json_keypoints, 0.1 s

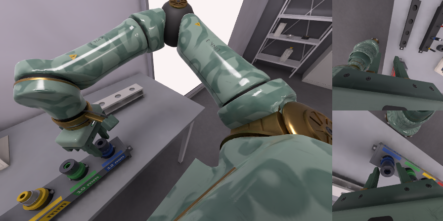R 406 -36 993, 0 0 -100, -70 71 0, 47. L 308 399 1052, 0 0 -100, 100 -6 0, 35. Base. Head -46 46. Camera 149 -58 1311, 49 -50 -72, -72 -70 0
{"right": {"points": [405.6, -36.1, 1112.5, 429.6, -59.7, 992.5, 382.4, -11.6, 992.5]}, "left": {"points": [308.4, 399.3, 1172.4, 336.0, 397.5, 1052.4, 280.7, 400.8, 1052.4]}, "base": [0.0, 0.0, 0.000], "head": [-0.800, 0.799]}

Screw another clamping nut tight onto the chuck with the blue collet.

{"right": {"points": [405.3, -35.9, 1112.0, 415.2, -45.1, 992.0, 396.0, -25.7, 992.0]}, "left": {"points": [308.4, 399.5, 1172.3, 336.0, 397.7, 1052.3, 280.7, 401.0, 1052.4]}}
